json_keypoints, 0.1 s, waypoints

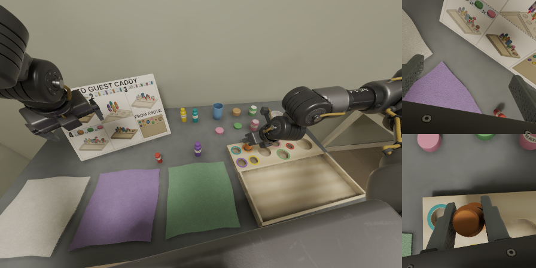R 461 -299 84, 52 9 -85, 17 -98 0, 31. L 482 285 264, 40 28 -87, 57 -82 0, 110. Base. Head -11 49. Camera 127 -16 557, 65 -13 -75, -20 -98 0
{"right": {"points": [398.2, -310.7, 186.2, 456.2, -274.4, 84.4, 465.0, -324.5, 84.3]}, "left": {"points": [434.3, 251.2, 368.6, 519.3, 231.5, 263.7, 444.8, 338.1, 263.9]}, "base": [0.0, 0.0, 0.000], "head": [-0.200, 0.850]}

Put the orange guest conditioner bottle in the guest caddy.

{"right": {"points": [398.1, -310.8, 183.7, 456.7, -277.8, 81.9, 464.3, -321.2, 81.8]}, "left": {"points": [435.3, 252.2, 369.4, 519.0, 231.4, 263.6, 445.1, 338.4, 264.1]}, "base": [0.3, 0.0, 0.001], "head": [-0.193, 0.850]}
